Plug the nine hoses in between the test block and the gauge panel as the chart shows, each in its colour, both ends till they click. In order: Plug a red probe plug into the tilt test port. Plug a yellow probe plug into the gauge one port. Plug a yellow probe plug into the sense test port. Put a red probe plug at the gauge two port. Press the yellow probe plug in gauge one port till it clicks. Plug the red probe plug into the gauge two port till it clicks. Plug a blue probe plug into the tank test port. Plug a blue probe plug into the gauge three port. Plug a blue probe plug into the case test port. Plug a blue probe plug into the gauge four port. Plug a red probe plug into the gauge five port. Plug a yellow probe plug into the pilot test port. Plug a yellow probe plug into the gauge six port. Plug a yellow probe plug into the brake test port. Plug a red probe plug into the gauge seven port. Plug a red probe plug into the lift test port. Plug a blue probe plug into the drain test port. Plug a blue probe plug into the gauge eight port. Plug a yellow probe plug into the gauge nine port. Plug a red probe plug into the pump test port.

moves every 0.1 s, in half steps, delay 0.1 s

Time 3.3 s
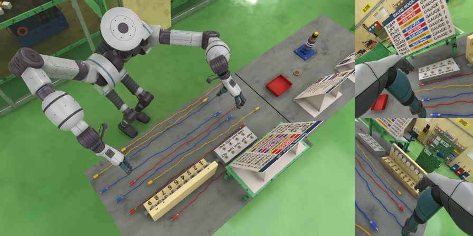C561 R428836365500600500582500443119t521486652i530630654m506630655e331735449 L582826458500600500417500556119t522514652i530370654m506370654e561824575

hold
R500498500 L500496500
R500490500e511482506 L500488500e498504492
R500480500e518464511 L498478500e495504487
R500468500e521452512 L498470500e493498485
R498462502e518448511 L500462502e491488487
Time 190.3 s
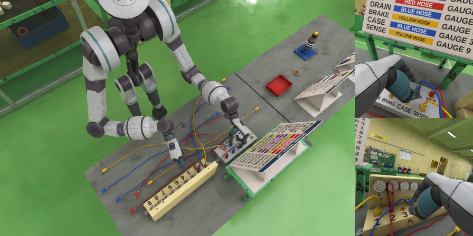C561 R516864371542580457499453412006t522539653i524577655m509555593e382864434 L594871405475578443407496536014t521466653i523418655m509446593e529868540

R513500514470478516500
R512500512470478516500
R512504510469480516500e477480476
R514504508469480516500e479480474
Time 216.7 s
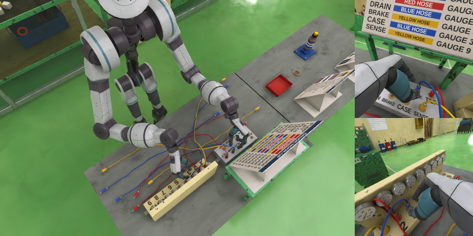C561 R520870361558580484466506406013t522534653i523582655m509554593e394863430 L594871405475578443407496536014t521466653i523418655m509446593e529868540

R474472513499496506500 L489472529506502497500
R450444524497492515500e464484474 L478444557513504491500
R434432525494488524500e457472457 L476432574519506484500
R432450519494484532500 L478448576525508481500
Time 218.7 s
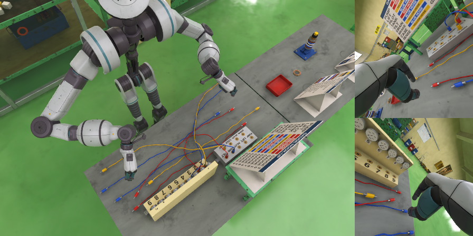C561 R435854352470591470529479407013t522534653i523582655m509554593e330812407 L590854493533593519424514563014t521466653i523418655m509446593e551840608

R409530473492484534500 L505530589528508478500e501428579
R414536476492484534500 L506536582528508478500e499434569
R422538478492484534500 L505538577528508478500e498440555
R431542479493484536500 L502544571530508478500e499450545
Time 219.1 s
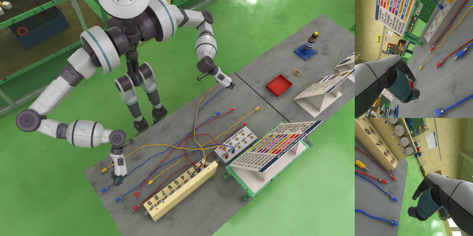C561 R416860347453580461544483412013t522534653i523582655m509554593e319796407 L592860511548581533430512570014t521466653i523418655m509446593e551825625

R437546480493484536500 L501548567530508476500e495460536
R442556483494484534500 L502556561528506478500e493474528
R450560485495486525500 L504560550521506482500e489486516
R461560489495490517500 L501560536514504489500e486498513
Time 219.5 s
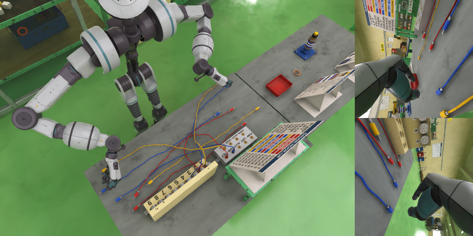C561 R403869342441565452557491418013t522534653i523582655m509554593e315790408 L593869525561565545436508576014t521466653i523418655m509446593e550816633

R476550492498496509500 L501552524509502494500e487506507
R485538497 L501538514
R494522499 L501520506
R498508500500500500500 L500508502
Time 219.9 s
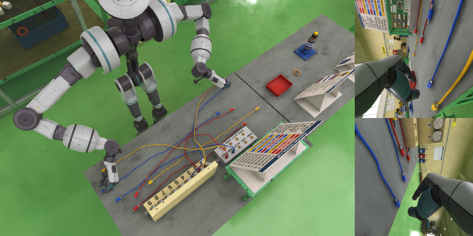C561 R398879341438560449559493420013t522534653i523582655m509554593e315793410 L593879529565560547437507577014t521466653i523418655m509446593e548816635

hold
hold
R502500500
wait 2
R502498498 L500498498
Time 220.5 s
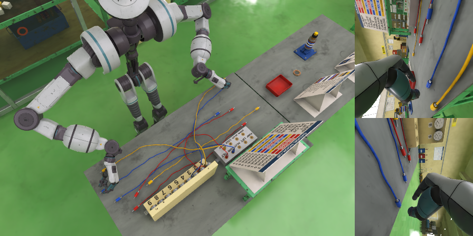C561 R398879341438560449559493420013t522534653i523582655m509554593e315794410 L593879529565560547437507577014t521466653i523418655m509446593e547817635

R504498497
hold
hold
hold
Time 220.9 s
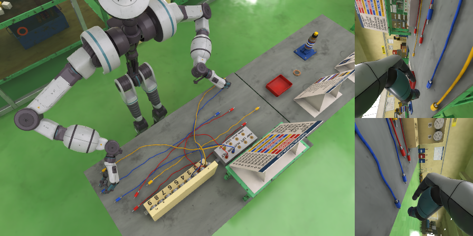C561 R399879341438560449559493420013t522534653i523582655m509554593e316794410 L593879529565560547437507577014t521466653i523418655m509446593e547817635

R495540505t499503500i500497500 L500540502500502500500t500496500i500503500
R493576507t500505499i500495499m500500499 L500576502t500496499i500504499
R493576507t500502500i500498500m500500501 L498576502500502500500t501489497i501511497m500500497
R498540500t500503499i500497499m499500500 L500542500t500499500i500501500m500499500e491514496
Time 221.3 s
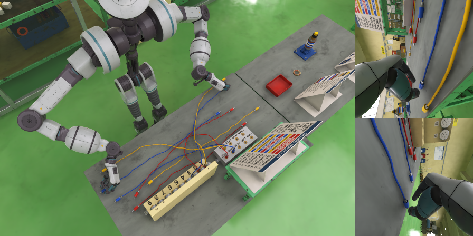C561 R398888342438560450559494420008t521537653i523579655m509554592e316799411 L593888530565560547437506578009t522463653i523421654m509446593e545820635

R500524500t500508498i501493498m500500497 L500524500t500496499i500504499m500500499
R498524502t500501500i500499500m500500499 L500522502t500492498i501508498m500500497
Rt502504499i501497499m500500499 L498514500t500502501i500498501m500500501
R498514502t502508498i501492498m500500497 L498512500t502497499i501504499m499500500
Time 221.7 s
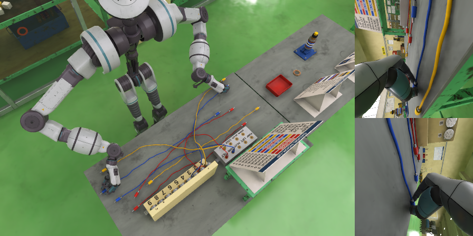C561 R398892341438560449559493420003t520541652i524576654m509554591e318803413 L593892529566560546438508578002t520457652i524425654m509446590e543823634

Rt503516495i503483494 Lt503489497i502513496m500500498
R500512500t504519494i504479493m500500496 L502510500t504481493i504521492
R500500502i504479493m500500496 L500498500m500500496
R501484504m500500496 L498482500t503483494m500500496
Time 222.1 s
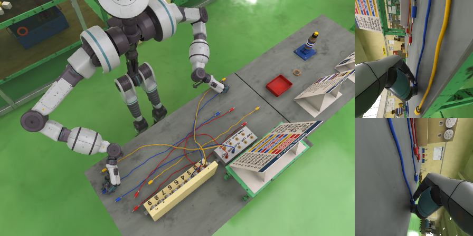C561 R398892341438559448559492420000t520546651i524575654m508554588e318804413 L593892529566559546438508578000t521455651i524425654m509446588e543823634

R506450509501502494500t503517494i503478492m500500496 L495462497496500503500i504521493m500500496
R513414514496502489500t503516495i502482494m500500496 L490444492493498503500t502485495i502517494m500500496
R518392521495504485500t503513496i502485495m500500496 L482438493489498504500t502492498i500510497m500500496e510474510
R521388526495506483500t504515495i503483494m500500496 L480436490487498505500t502495499i500506498m500500496e512474508
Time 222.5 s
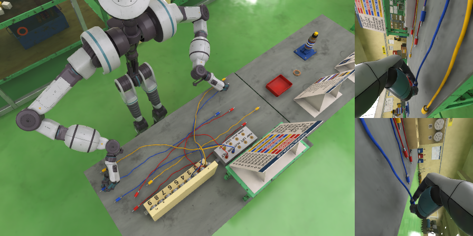C561 R399881343441562448558488420000t520545652i524574654m509555582e315797412 L592885528564562545438509578000t520456651i525426654m509446584e544820635

R526386528494506479500t504518494i503481493m500501497 L487436476485496505500m500500496e511488502
R530388531495508474500t504519493i503480492 L496436460483494507500t502491498i501508498m500499497e508508488
R531392533497508472500t504520493i504479492 L500440449480494510500t501492497i501507498e508520478
R537392532496510470500 L505438440478494510500t501493498i501506499m500499499
